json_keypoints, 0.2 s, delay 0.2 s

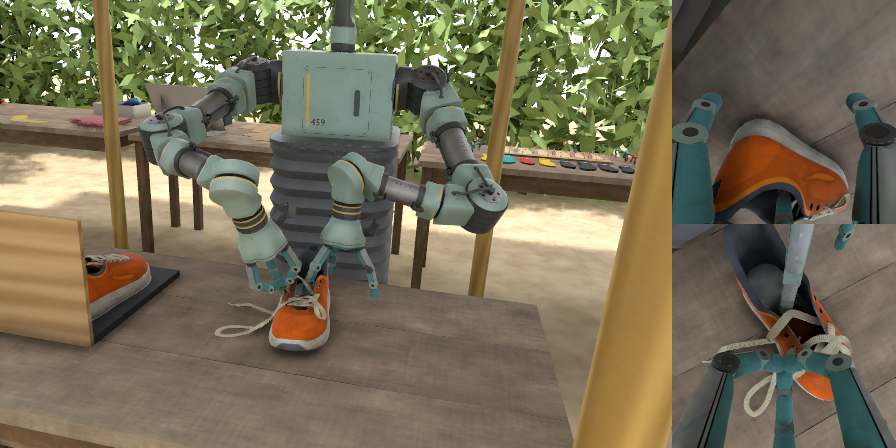R 497 -44 81, -32 27 -91, 86 48 -16, 0, tips 0 -6 133, 4 4 134, -7 4 134. L 379 55 40, 7 -6 -100, 21 98 -5, 142, tips 0 83 146, 71 -41 146, -71 -41 146. Base. Camera 1448 172 535, -94 -11 -32, -13 99 5
{"right": {"points": [535.7, -76.5, 189.6, 488.1, -48.5, 82.6, 505.3, -38.8, 79.4], "thumb": [0.0, -6.1, 133.5], "index": [4.2, 3.5, 134.4], "middle": [-6.7, 4.5, 133.9]}, "left": {"points": [370.9, 62.2, 159.1, 395.9, 133.8, 35.7, 361.8, -24.5, 43.5], "thumb": [0.0, 82.6, 146.2], "index": [71.2, -41.2, 146.3], "middle": [-71.2, -41.4, 146.2]}, "base": [0.0, 0.0, 0.000]}

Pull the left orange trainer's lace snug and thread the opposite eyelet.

{"right": {"points": [534.4, -71.6, 183.8, 486.9, -43.6, 76.8, 504.1, -33.9, 73.6], "thumb": [0.0, 1.8, 127.6], "index": [-6.2, -3.8, 125.0], "middle": [3.7, -1.9, 125.5]}, "left": {"points": [371.4, 62.1, 158.7, 396.2, 133.9, 35.4, 362.0, -24.4, 42.9], "thumb": [0.0, 82.8, 146.3], "index": [71.0, -40.9, 146.2], "middle": [-70.5, -40.3, 146.6]}}
